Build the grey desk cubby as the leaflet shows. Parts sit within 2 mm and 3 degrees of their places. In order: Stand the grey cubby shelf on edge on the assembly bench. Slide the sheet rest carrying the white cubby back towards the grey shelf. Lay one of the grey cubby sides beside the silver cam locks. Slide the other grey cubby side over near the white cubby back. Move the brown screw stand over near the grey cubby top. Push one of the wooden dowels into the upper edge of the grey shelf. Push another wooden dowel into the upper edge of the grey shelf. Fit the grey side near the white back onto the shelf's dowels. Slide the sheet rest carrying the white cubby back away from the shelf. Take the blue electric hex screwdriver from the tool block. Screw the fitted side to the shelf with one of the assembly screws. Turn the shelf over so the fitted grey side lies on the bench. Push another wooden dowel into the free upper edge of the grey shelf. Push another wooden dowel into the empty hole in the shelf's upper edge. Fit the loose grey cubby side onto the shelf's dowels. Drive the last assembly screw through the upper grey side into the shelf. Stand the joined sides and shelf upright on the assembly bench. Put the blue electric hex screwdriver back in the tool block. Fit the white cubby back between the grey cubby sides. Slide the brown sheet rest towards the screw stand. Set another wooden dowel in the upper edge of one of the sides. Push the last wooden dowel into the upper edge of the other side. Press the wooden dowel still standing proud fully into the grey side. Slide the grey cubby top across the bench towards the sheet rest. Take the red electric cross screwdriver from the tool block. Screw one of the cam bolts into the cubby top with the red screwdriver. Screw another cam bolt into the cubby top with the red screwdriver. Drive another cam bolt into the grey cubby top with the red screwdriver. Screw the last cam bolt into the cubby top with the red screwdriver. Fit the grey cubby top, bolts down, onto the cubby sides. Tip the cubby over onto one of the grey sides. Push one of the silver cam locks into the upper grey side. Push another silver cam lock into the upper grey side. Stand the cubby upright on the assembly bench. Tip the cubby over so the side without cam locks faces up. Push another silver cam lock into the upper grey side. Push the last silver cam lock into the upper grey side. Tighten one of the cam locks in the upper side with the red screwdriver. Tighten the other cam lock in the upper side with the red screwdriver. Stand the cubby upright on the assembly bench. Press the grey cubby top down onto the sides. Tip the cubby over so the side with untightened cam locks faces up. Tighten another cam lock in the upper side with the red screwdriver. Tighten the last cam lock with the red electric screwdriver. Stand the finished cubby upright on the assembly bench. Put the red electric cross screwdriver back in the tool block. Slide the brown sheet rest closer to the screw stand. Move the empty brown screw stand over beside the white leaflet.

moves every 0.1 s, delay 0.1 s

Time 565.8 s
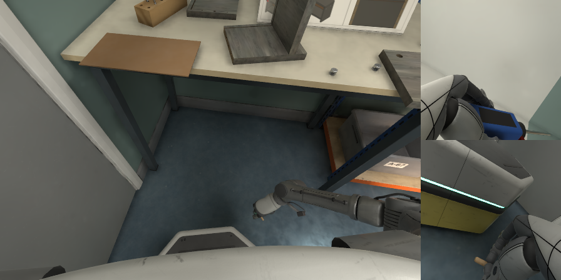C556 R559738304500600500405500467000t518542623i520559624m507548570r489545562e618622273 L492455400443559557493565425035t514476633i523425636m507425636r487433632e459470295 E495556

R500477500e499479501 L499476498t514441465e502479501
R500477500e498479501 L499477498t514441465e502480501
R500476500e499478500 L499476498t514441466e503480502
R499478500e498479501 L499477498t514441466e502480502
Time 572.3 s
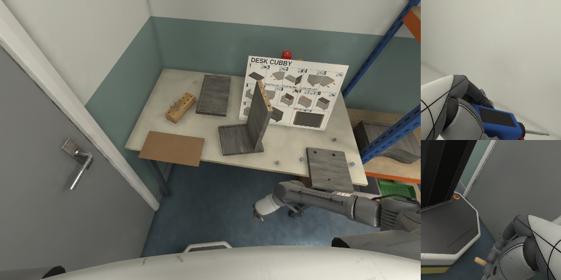C556 R558740303500600500405500467000t518542623i520559624m507548570r489545562e616622272 L492457399443559557493565425035t514476633i523425636m505425636r487433631e457469294 E495556

R499483496
R499466493
R499455490
R498451489
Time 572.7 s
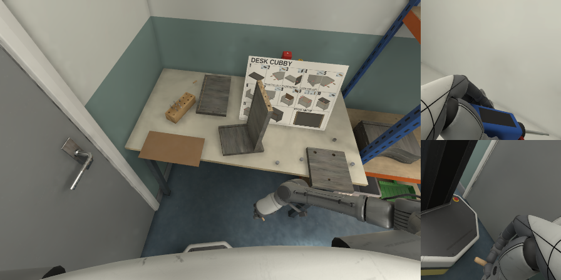C556 R558731302500600500405500467000t518542623i520559624m507548570r489545562e621618271 L492457399443559557493565425035t514476633i523425636m505425636r487433631e458469294 E495556

R498449492502500500500
R499449497505500500500
R499450504508500499500
R499451510511501499500
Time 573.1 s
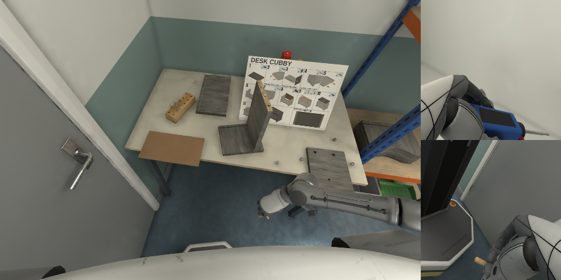C556 R558711300501600505406502467000t518542623i520559624m507548570r489545562e633607267 L492456399443559557493565425035t514476633i523425636m505425636r487433631e457469294 E495556

R499453516514501499500
R499454520516501498500
R500456522517500498500 Lt512441466r502506498
R500457523518500498500
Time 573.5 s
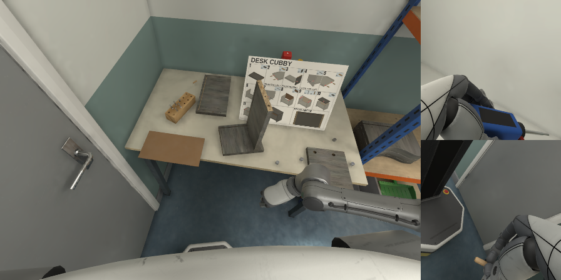C556 R558692308503597525405511470000t518542623i520559624m507548570r489545562e640599262 L492456399443559557493565425035t514476633i523425636m505425636r487433631e457469294 E495556

R500457523519501499500
R499456523519501500500
R499456522518501502500
R499457522518501503500
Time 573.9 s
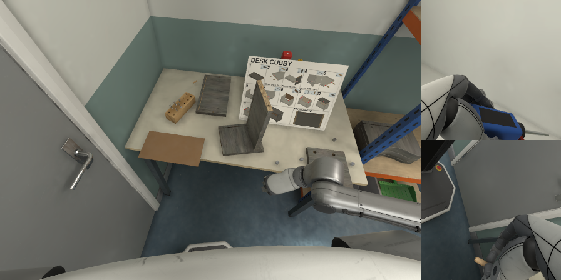C556 R558674319504588548405518474000t518542623i520559624m507548570r489545562e644595256 L492456399443559557493565425035t514476633i523425636m505425636r488433631e457469294 E495556

R498458521518501505500
R498458520518502507500e503499479
R497459519518501508500e501501479
R497460518518501509500
